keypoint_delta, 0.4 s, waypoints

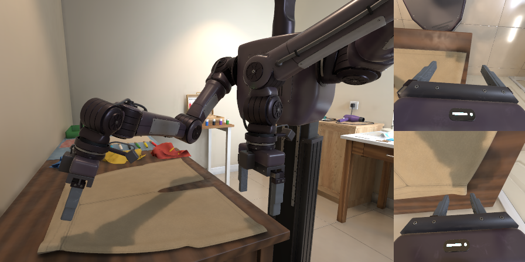R -272 244 439, -34 93 -13, 36 0 -93, 51. L 144 243 485, 0 100 0, 37 0 -93, 110. Base. Camera 451, 0 17 99, 100 0 0

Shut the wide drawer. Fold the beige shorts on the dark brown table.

R500500500 L500500500 B530495513
